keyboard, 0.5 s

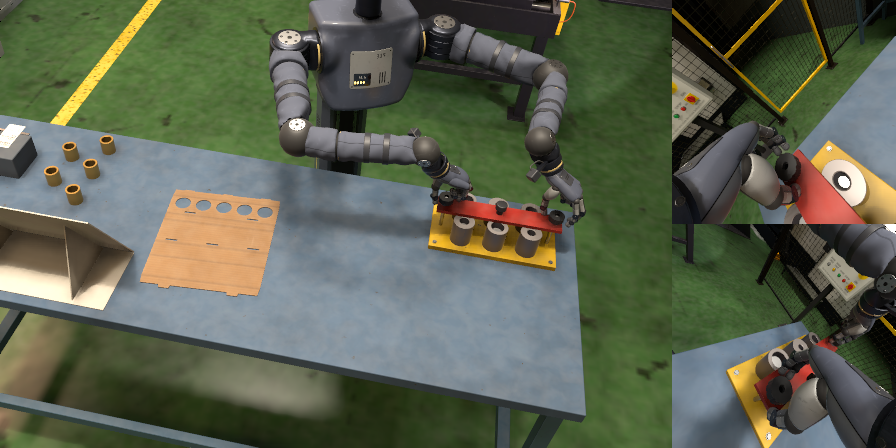R 361 1252 1313, -1 100 0, 95 1 31, 50, tips 15 14 124, 24 79 125, 7 79 125, -10 41 66, -22 40 59. L 645 1251 1259, 0 100 -1, -89 0 46, 51, tips 15 -14 124, 24 -80 126, 6 -79 125, -10 -41 66, -21 -40 59. Base. Camera 1371, 4 72 69, 100 -5 0

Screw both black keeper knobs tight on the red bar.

R> r1 q31 L> q31 x1
